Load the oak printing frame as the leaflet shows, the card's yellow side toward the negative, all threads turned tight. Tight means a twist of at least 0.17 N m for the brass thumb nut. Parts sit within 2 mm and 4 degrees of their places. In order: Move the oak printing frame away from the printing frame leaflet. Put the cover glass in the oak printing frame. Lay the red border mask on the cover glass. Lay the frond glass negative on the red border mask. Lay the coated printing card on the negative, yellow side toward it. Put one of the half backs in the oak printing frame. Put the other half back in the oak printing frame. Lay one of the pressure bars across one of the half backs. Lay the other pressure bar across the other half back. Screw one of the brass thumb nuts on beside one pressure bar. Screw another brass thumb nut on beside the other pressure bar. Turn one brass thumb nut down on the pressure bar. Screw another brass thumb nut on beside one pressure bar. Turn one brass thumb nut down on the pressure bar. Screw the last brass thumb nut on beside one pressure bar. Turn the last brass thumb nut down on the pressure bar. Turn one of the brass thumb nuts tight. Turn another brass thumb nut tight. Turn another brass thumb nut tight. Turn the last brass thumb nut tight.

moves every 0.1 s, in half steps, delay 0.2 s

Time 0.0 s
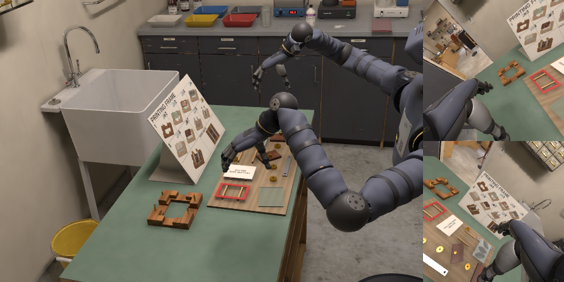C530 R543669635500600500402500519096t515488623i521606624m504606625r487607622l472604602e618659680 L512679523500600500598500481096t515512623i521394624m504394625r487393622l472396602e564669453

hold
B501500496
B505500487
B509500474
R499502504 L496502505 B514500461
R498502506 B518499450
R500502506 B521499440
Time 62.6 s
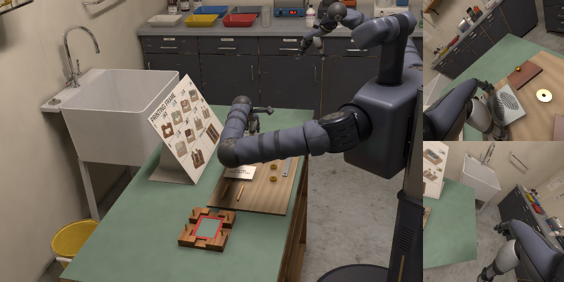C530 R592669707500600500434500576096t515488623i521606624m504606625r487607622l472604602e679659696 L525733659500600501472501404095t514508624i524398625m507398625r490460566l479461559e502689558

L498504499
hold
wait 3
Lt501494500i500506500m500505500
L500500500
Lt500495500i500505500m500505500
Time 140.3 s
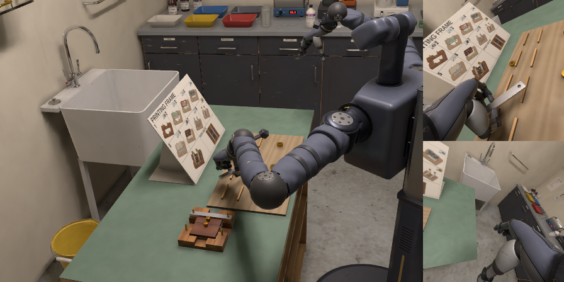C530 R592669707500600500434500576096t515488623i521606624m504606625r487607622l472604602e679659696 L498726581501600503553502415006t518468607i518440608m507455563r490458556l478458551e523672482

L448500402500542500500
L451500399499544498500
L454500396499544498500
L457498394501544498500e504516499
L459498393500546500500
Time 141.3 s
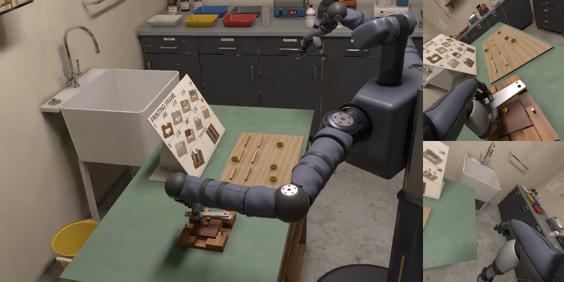C530 R592669707500600500434500576096t515488623i521606624m504606625r487607622l472604602e679659696 L474726526505600501478503402006t518468607i518440608m507455563r490458556l478458551e535676473

L497508489
L499506498
hold
L502500501498500501500
L502500501t499492496i502510494r500499500
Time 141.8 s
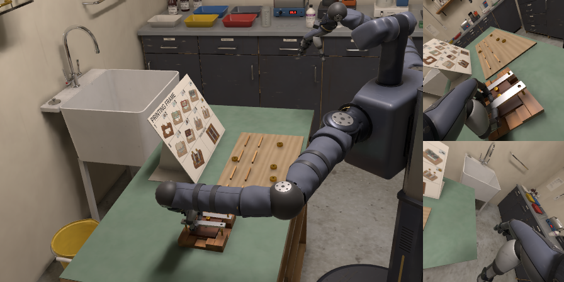C530 R592669707500600500434500576096t515488623i521606624m504606625r487607622l472604602e679659696 L472728520506600501470502405006t518468607i518440608m507455563r490458556l478458551e532675475

hold
hold
L504500499502506507500
L511502499504508516500
L509502498505506518500
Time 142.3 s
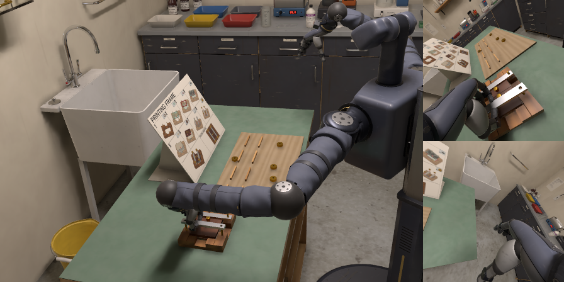C530 R592669707500600500434500576096t515488623i521606624m504606625r487607622l472604602e679659696 L472728520504600500470501405006t517468607i518440608m507455563r490457556l478458551e532675474

L504502499504502514500
L502500501504500507500
L500500500501500502500
hold
L500500500
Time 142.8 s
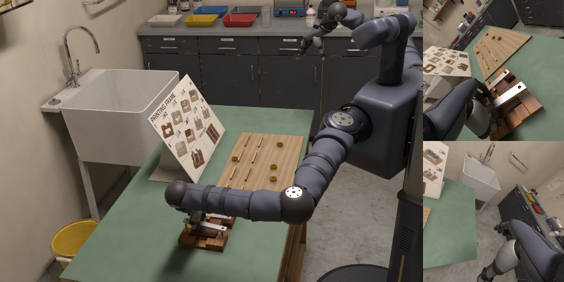C530 R592669707500600500434500576096t515488623i521606624m504606625r487607622l472604602e679659696 L473729520493600504466501406006t517468607i518440608m507455563r490457556l478458551e537677471

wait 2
L496500501501492498500
L491502502502486499500
L494504500502490499500
L498506499
L500508500e502508501
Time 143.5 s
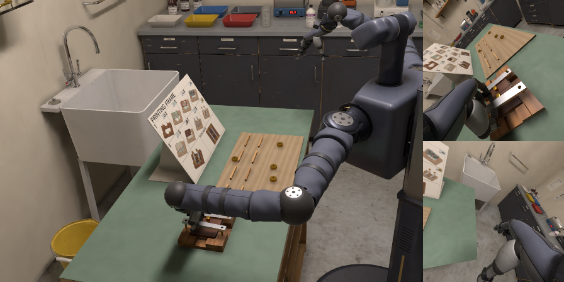C530 R592669707500600500434500576096t515488623i521606624m504606625r487607622l472604602e679659696 L472729521493600504471502404006t517468607i518440608m507455563r490457556l478458551e538677471

L500510500499500498500
L500514500497500495500
L500516500498500493500
L500516500
L500514500
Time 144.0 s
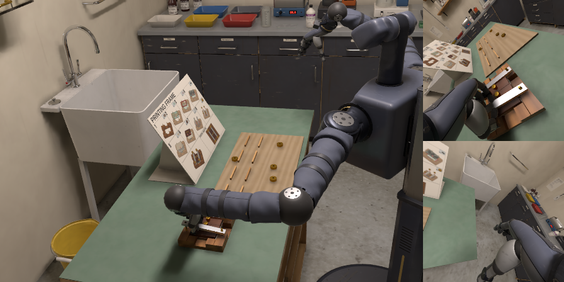C530 R592669707500600500434500576096t515488623i521606624m504606625r487607622l472604602e679659696 L472732521496600503472502404006t517468607i518440608m507455563r490457556l478458551e537677472

L500508500
hold
hold
hold
hold
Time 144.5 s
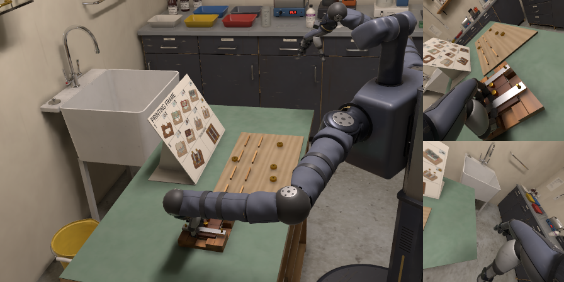C530 R592669707500600500434500576096t515488623i521606624m504606625r487607622l472604602e679659696 L472735521498600503473502404006t517468607i518440608m507455563r490457556l478458551e536677472

Lt501496498i501506497
Lt500500501i500501500
Lt500502500i500499500
Lt500503501i500497500
Lt500504500i500496500
Lt500505499i499493499m500501503r500501502l500501501
